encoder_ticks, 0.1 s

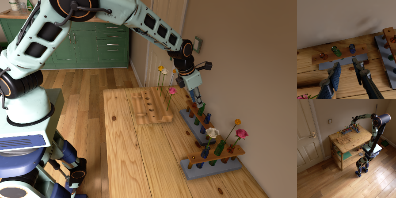R joints 31 40 43 92 135 -31 26, 700 -4 1067, 50 4 -86, 10 -100 1, 33. Torso joints 427. Base. Camera 319 -539 1491, 22 78 -58, 97 -21 9
2403,2505,2534,3099,3579,1692,2340,33,427,0,0,2048

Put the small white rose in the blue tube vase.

2444,2423,2572,3213,3592,1744,2353,33,427,0,0,2048
